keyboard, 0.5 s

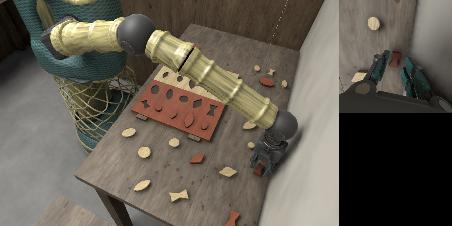R 328 805 410, 5 100 -2, 78 -6 -62, 40. Base. Camera 852, 0 78 62, 100 0 0

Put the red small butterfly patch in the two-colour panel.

> f18 q1
